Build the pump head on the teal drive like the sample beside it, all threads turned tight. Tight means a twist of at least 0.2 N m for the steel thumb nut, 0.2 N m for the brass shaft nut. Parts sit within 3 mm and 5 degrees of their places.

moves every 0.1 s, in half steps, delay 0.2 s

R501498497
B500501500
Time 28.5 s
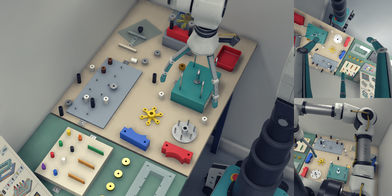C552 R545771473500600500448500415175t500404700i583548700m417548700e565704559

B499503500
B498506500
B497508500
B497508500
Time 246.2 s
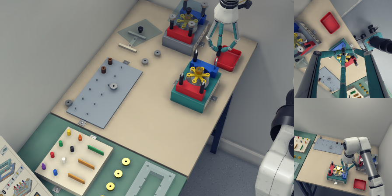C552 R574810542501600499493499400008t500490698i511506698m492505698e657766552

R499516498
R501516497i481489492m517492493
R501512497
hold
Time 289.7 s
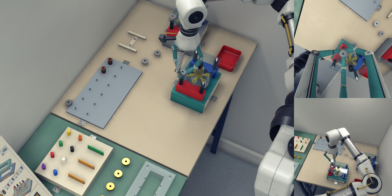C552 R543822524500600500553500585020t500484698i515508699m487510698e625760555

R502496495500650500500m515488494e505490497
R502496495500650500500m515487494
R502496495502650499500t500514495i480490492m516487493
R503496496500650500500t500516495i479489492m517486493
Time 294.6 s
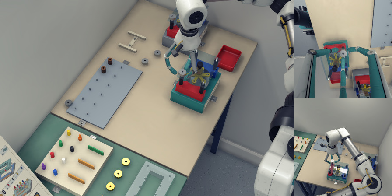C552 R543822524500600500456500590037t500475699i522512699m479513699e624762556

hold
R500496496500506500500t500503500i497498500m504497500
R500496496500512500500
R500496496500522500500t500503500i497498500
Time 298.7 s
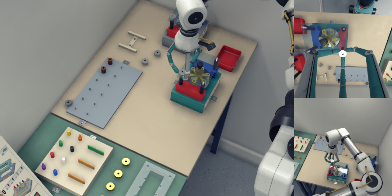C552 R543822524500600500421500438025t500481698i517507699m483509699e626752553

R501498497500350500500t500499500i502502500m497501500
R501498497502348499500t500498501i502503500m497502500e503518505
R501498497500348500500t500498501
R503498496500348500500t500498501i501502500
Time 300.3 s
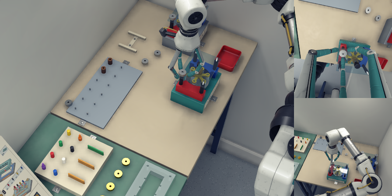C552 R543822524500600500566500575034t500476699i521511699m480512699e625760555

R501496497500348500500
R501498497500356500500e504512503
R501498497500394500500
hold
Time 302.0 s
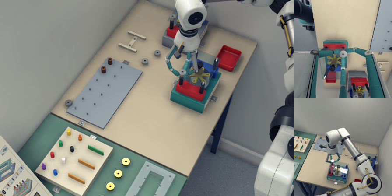C552 R543822524500600500444500583018t500485697i514507698m486508698e624762556

R501494497501626502500i453480474m544470473
R498494496501636502500i450483473m541468473
R498494496500640500500i449485473m539467474e509492500
R498494496500640500500
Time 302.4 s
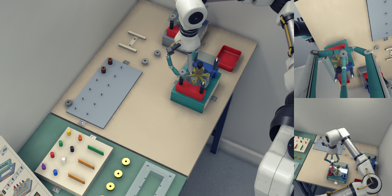C552 R543822524500600500486500599018t500486697i517502698m490512698e625762556

R499494498500640500500i449485473m539466473
R501496497500640500500
R501496497500640500500i448485473m540466473e508490498
R501496497500640500500
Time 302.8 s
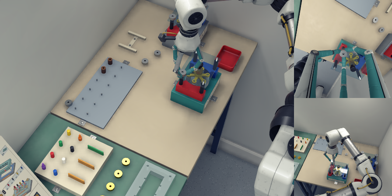C552 R543822524500600500560500580018t500485697i516504698m489510698e625760555

R503494496500640500500
R503496494500616500500
R502496492500574500500t500534485i453480473m546471471
Ri455479474m547473471
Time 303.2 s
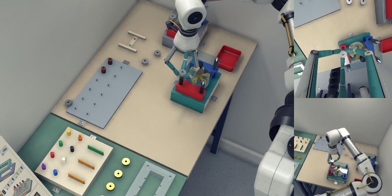C552 R542822524500600500599500515018t500485697i512508698m484507699e625759555

hold
Ri456479474m548474471
hold
R502494492500508500500
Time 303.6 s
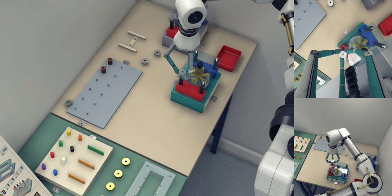C552 R543822524500600500598500482018t500485697i511509698m483506699e625758555

R502494492500546500500e508492498
R502496492500590500500
R502496490500624500500
R501496493500634500500t500533485i454480473m548473470
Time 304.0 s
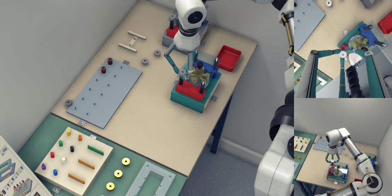C552 R543822524500600500597500475018t500485697i512508698m484507699e625758555

R501496493500602500500
Ri450484473m544468472
R503494494502524499500t500533486i448488473m540464472
Ri447491473m538462471
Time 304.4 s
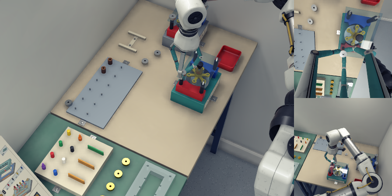C552 R542822524500600500566500425018t500485697i516503698m489511698e625757555

hold
Ri446493473m538461471
Ri446494473m538460471
R504494495500514500500m537459471
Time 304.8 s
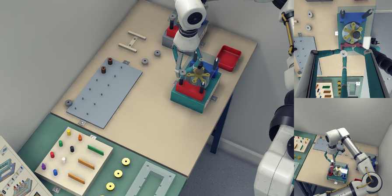C552 R542822524500600500552500415018t500485697i517500698m491512698e625756554

R503496496500540500500t501533486i445495473m536460472e509496500
R503496496500566500500
R502496495500582500500t501533486i446495473m537460471
R502496495500574500500
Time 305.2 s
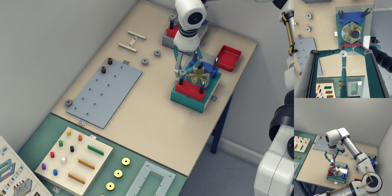C552 R543822524500600500546500411018t500485697i516502698m489511698e625756554

R502496495500548500500
Rt501532486i446495473m538459471
hold
Ri446497473m537458471
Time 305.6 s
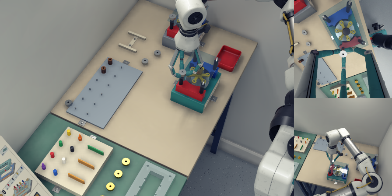C552 R543822524500600500509500400018t500485697i515503698m488510698e626755554

hold
R500496496500504500500
R500496496500514500500t501532486i445498473m537458470
R500496496500522500500
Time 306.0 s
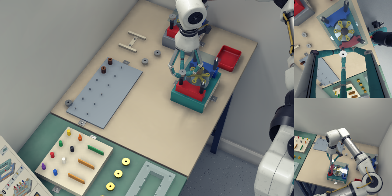C552 R543822524500600500506500400018t500485697i515503698m487510698e626755554

R500496496500522500500
Rt501532486m536457470
hold
hold
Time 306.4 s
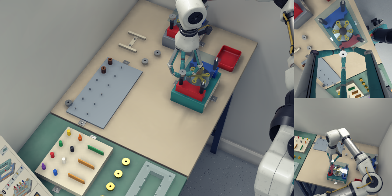C552 R543822524500600500498500400018t500485697i515503698m487510698e626755554

Rt501533486m536456470
hold
Rt501517494i470498489m522478487
R500494496t500500499i500500501m501500500
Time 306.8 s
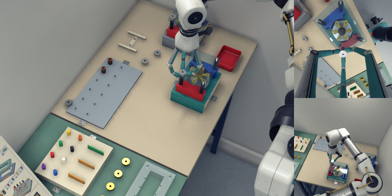C552 R543822524500600500495500400018t500485697i515503698m487509698e626755554

Rt500499500i501500500m499500500
Rt500499500i501501500m498500500
Rt500499500i500502499m498500500
Rt500498500i501502500m498500500
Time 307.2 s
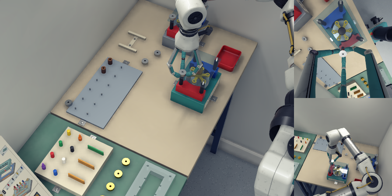C552 R543822524500600500495500400022t500482697i518503699m487511699e626755554

Rt500498500i501503500m498501500
Ri501502500
Rt500501500m498501500
Rt500499501i502504500m497501500
Rt500497502i502505501m496501501
Rt500496502
R501488497500498500500t500497501i501503501
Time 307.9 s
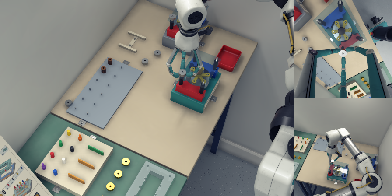C552 R543822524500600500495500400029t500480698i520507698m482512699e626755554

R501470497500496500500
R490460510501480502500
R471464536503458501500e486488496
R452490559502432499500
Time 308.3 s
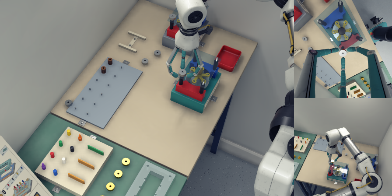C552 R543821524500600500495500400036t500476700i521512699m479513700e626755554

R441522577502414499500
R440548579500402500500m499500500
R442560578500396500500
R445562575501392502500e461532503
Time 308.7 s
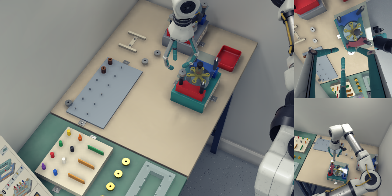C552 R536818532500600500526500403036t500476700i521512699m479513700e622754554

R446562572501392502500e465530503
R444562573501392502500e458528502
R443562576501392502500
R441564577501396502500
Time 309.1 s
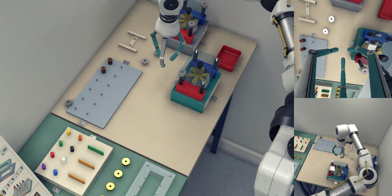C552 R527828545501600499575499434036t500476700i521512699m479513700e615759554

R439566578501402502500
R446560572504418503500
R456550558504440503500
R472532537503464501500
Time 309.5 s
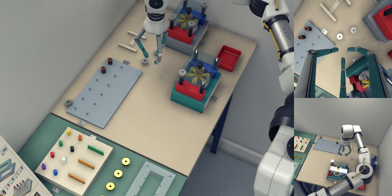C552 R517839558501600499599499487036t500476700i521512699m479513700e606764554

R485516519501482502500
hold
hold
hold
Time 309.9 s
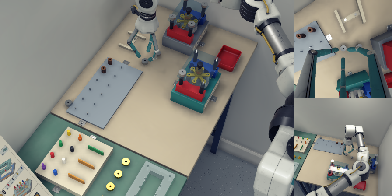C552 R512846566501600500599499513036t500476700i521512699m478513700e600768552

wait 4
R501496497
hold
hold
R501516497
R502536499
R504552498
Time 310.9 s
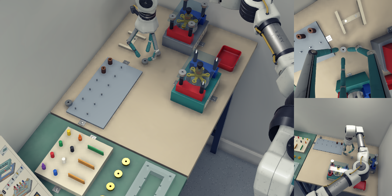C552 R511846566500600500599500514036t500476700i521512699m478513700e600768553

R502554499
R501538497
hold
hold
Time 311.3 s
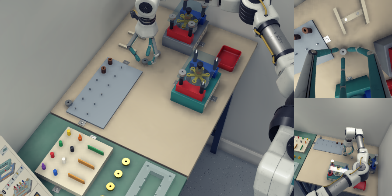C552 R511852566500600500599500514036t500476700i521512699m478513700e600771553

hold
hold
Rt500505500i496498500m504497500
hold
Rt500505500i496498500m504497500
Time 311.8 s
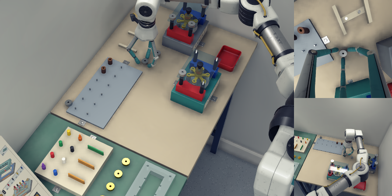C552 R511856566500600500599500514036t500476700i521512699m478513700e599773553

Rt500501500i499499500m501499500
Rt500506499i493496498m508496498
Rt500513496i484491494m516491494
Rt500517494i479488492m521488492
Rm519489492
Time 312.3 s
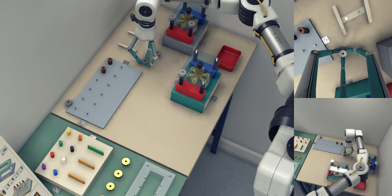C552 R511856566500600500599500514022t500483699i516509699m485509699e599773553

R503486496500498500500m520488492
R503468496500494500500i480488492m521487491
R516446492500476500500i479489492
R539428484500450500500t500515495m522487491e542466507
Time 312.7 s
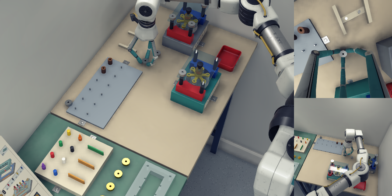C552 R511856566500600500599500515020t500485698i515508699m485509699e600773553

R561420479502426499500i478489491e563468512
R574420474500408500500t500516494i478488491m523486490e573470513
R578428472500398500500m524486490
R574434474499394498500
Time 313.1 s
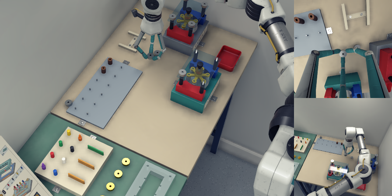C552 R518845564500600500591500542020t500485698i514508699m485509699e605768554

R572436473499394498500
R570438474499394498500
R570440474499392498500
R568440475500392500500
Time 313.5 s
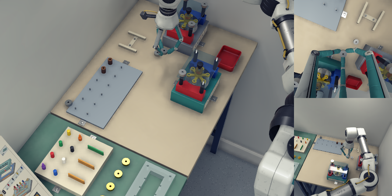C552 R530834561500600500552500585020t500485698i514508699m485509699e618765556

R570440474499392498500e561492499
R572436473499392498500
R577434470499394498500
R582430470500398500500t500515495i477489491
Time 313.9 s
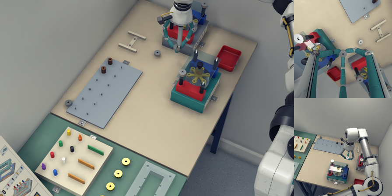C552 R541825557499600500494500600020t500485698i514508699m485509699e628764556

R576444473500412500500
R561468479502434499500
R541492483501458497500
hold
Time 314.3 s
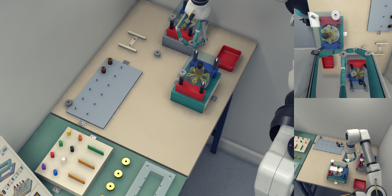C552 R553815553499600500443499582020t500485698i514509699m485509699e639764556

hold
R503498496
hold
hold
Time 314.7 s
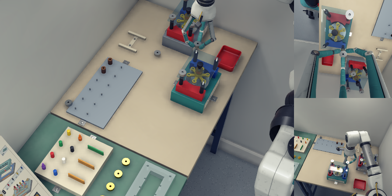C552 R557815551500600500433500574020t500485698i514509699m485508699e643765555

R502504495503502501500
R501512493505502502500
R501518493507502501500
R502518495505502502500
R500516496
R501512497m525487489
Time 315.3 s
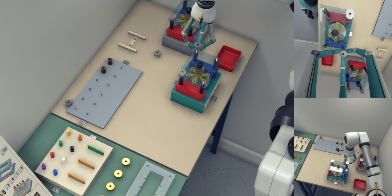C552 R557817551500600503433498574020t500485698i514509699m485508699e643765555

R501508497
hold
hold
hold
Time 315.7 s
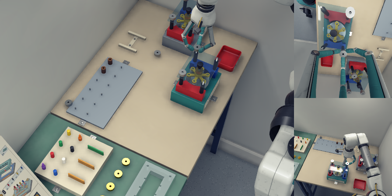C552 R557820551499600504434497575020t500485698i514509699m485509699e644766555

hold
R501500497500464500500e506502499
R504504498500428500500
R504506498500400500500
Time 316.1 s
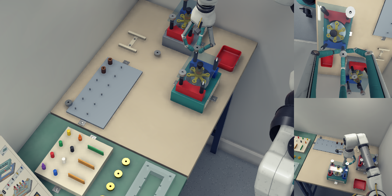C552 R557820551499600504433497574020t500485698i514509699m485509699e644766555

R504506498500396500500
R501504497500422500500
R501502497500464500500i478486490m525488489e508500498
R500500500500528500500t499514496i481484491m528491489
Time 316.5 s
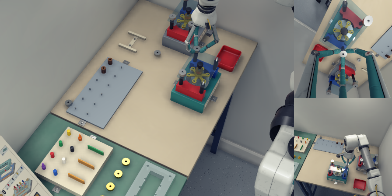C552 R557821551497600503405497532020t500485698i513511699m484507699e645767555

R500500500500586500500
R499500498500626500500i483483491m529492489
R499500498500644500500t499515495i480486491m528490488e493494499
R498500496500650500500t499515495i477490490m525486489
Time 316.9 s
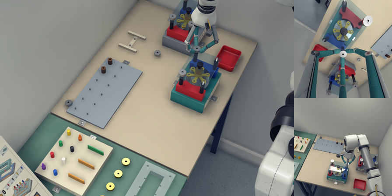C552 R557821551498600503412497547019t500485698i514508698m485509699e645767555

R498500496500652500500t499514495i474492490m521484490
R498500496500654500500
R499500498498654501500i473493490m521483490e493496499
R500500500498654501500
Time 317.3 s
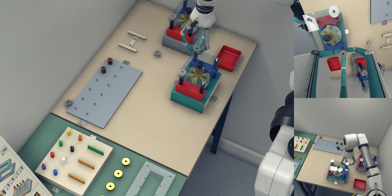C552 R557821551501600503474497596020t500485698i516506698m487511698e644766555

R502500499498654501500
R502500499499654503500
R504500498499654503500e512500498
R504500498499654503500
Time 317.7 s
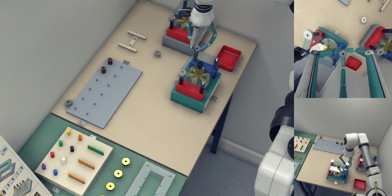C552 R557821551502600501546498589020t500484698i515507698m486509698e643765555

R503500496501654502500
R503500496501654502500
R503500496500654500500e508498498
R503500496500654500500i475493491
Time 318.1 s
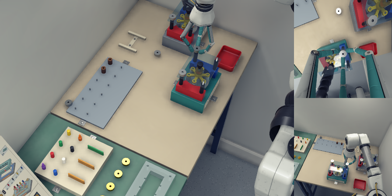C552 R557821551500600500599500514020t500484698i515507698m486508698e644765555

R503498496500656500500
R502498495500654500500
R502500495500654500500
R502500495500654500500e504496498
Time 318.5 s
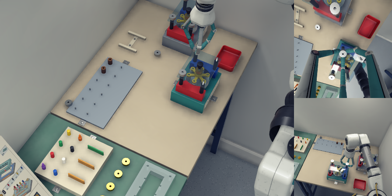C552 R557821552500600500583500443020t500484698i514509698m486508698e644765555

R501498497500652500500t499513496i482490493m519488492
R501498497500652500500t499515496i480488492m522487491
R501498497500652500500t499516495i479487491m523486490
R501498497500652500500t499510498i486492495m516490494e502498499
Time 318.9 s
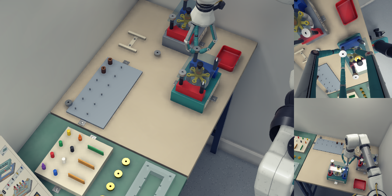C552 R557821551500600500500500400020t500484698i513510698m486508698e645764555

R501498497500652500500t499512497i483491494m518488493
R501498497500650500500t499514496i480489492m520487491
R501500497500644500500t499512496i483490493m518488492
R501500497500604500500t499510497i486491495m516489494e502498499
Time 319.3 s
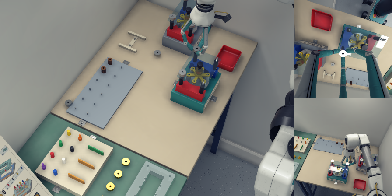C552 R557821551500600500425500434020t500484699i513510699m486509698e645764555

R503500496500560500500t499512496i483490493m517488492
Rt499514495i480488491m520486491
Rt499516494i478487490m522485490
Rt499516495
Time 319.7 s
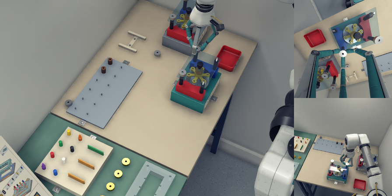C552 R557821551500600500401500483020t500484699i514510698m486509698e645763555

Rt499516495i479486491
R501498497500496500500t500508498i489493496m511492496
R501498497500490500500t500499500i500500501m501500500
R501498497500462500500i501500500m499500500
R501498497500422500500t500499500i501501500m499501500
